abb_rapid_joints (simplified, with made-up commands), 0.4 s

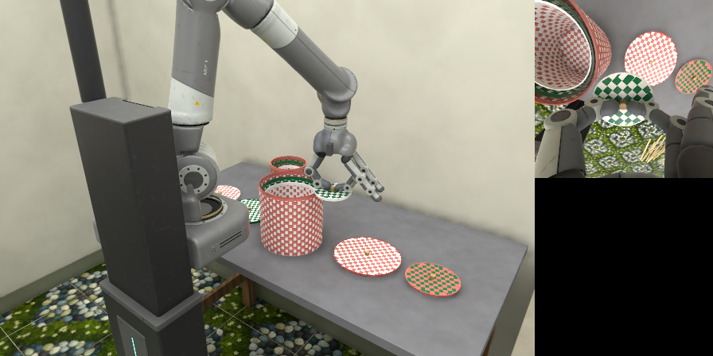R joints 38 3 10 129 -16 55 31, 394 -178 231, 0 -1 -100, 31 -95 1, 11, tips 0 -20 158, 30 119 162, 0 15 160, -30 121 161. Torso joints 774. Base. Camera -487 -698 718, 69 60 -41, 64 -77 -3
MoveAbsJ [37.8,3.2,10.3,129.3,-16.1,55.3,30.7], v10, fine, tool0;
g_MoveTo 10.9;
Set_thumb [0.0,-19.6,157.9];
Set_index [30.3,119.1,162.0];
Set_middle [0.0,14.6,159.8];
Set_ring [-30.3,120.7,160.7];
Set_torso [773.7];
Set_base [0.0,0.0,0.0];

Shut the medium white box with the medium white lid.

MoveAbsJ [29.8,5.3,15.7,123.6,-18.1,60.2,42.7], v300, fine, tool0;
g_MoveTo 9.4;
Set_thumb [0.0,-18.9,157.7];
Set_index [30.3,120.7,160.6];
Set_middle [0.0,13.9,159.1];
Set_ring [-30.3,121.2,160.4];
